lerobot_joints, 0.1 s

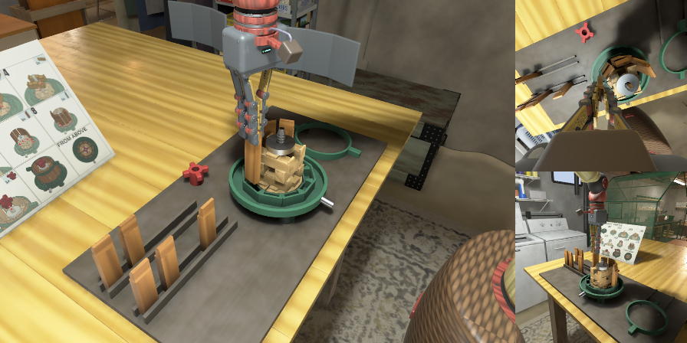R joints -13 2 25 91 0 62 23, 553 122 205, -1 0 -100, -17 -98 0, 9. Torso joints 275. Camera 196 548 558, 49 -60 -63, -76 -64 2
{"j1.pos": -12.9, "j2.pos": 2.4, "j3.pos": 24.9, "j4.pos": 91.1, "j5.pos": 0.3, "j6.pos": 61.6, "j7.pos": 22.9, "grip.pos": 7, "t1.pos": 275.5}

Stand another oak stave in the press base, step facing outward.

{"j1.pos": -12.9, "j2.pos": 2.4, "j3.pos": 25.4, "j4.pos": 91.7, "j5.pos": 0.3, "j6.pos": 60.3, "j7.pos": 22.9, "grip.pos": 0, "t1.pos": 275.5}
